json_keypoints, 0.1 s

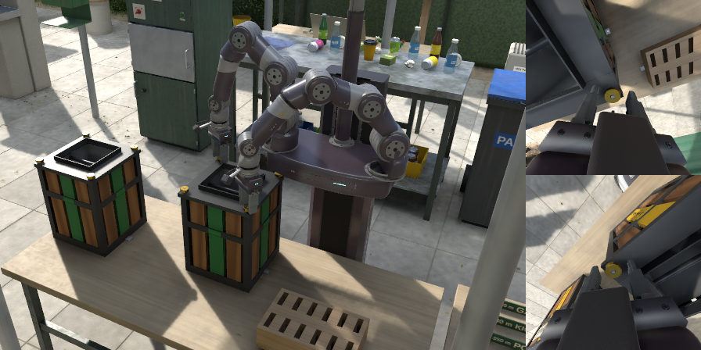R 59 -437 374, 0 -1 -100, 50 87 0, 50. L 300 -186 376, 0 0 -100, 54 84 0, 50. Base. Camera 1524 463 1323, -77 -38 -51, -45 89 2
{"right": {"points": [59.1, -436.0, 494.0, 41.9, -466.8, 374.1, 76.7, -406.6, 373.8]}, "left": {"points": [299.6, -186.1, 495.5, 318.5, -156.1, 375.7, 280.9, -215.0, 375.4]}, "base": [0.0, 0.0, 0.000]}

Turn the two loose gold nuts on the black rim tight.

{"right": {"points": [60.0, -436.4, 513.9, 44.7, -467.8, 394.0, 76.0, -405.7, 393.9]}, "left": {"points": [300.9, -182.7, 516.2, 318.2, -151.5, 396.3, 283.8, -212.4, 396.0]}, "base": [-0.1, -0.2, 0.000]}
